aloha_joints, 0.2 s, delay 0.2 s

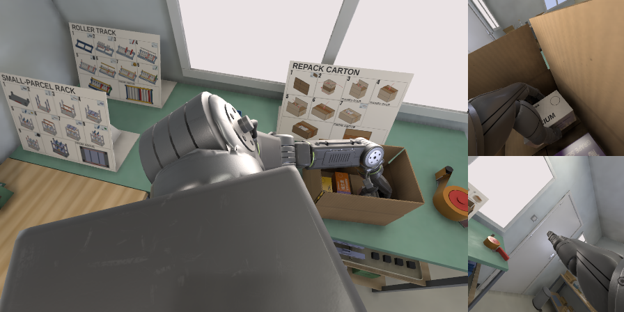R joints -6 77 -22 104 30 13 37, 505 -340 1099, 56 31 -77, 67 37 64, 25, tips 47 87 63, 22 121 82, 4 129 85, -15 122 82, -34 104 71. L joints 29 23 -23 55 62 -54 -27, 567 224 882, -18 -23 -96, -91 41 7, 43, tips 14 -11 104, 18 -67 105, 4 -66 105, -10 -66 102, -23 -65 92. Torso joints 917. Base. Head 75 57. Camera 72 67 1575, 14 53 -83, 97 -26 0
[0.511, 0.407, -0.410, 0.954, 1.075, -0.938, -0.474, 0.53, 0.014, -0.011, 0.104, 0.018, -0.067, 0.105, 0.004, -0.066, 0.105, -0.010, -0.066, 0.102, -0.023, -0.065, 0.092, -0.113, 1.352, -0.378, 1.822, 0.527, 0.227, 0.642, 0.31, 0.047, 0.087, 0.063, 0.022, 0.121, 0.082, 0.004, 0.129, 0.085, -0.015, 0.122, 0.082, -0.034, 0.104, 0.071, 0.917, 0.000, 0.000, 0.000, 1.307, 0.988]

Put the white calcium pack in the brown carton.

[0.552, 0.338, -0.401, 0.743, 1.118, -0.852, -0.635, 0.35, 0.015, -0.034, 0.099, 0.018, -0.054, 0.103, 0.003, -0.058, 0.104, -0.010, -0.063, 0.102, -0.023, -0.065, 0.092, -0.114, 1.352, -0.377, 1.823, 0.527, 0.229, 0.642, 0.31, 0.047, 0.087, 0.063, 0.022, 0.120, 0.082, 0.004, 0.129, 0.085, -0.015, 0.121, 0.082, -0.034, 0.104, 0.071, 0.918, 0.000, 0.000, 0.000, 1.306, 0.988]
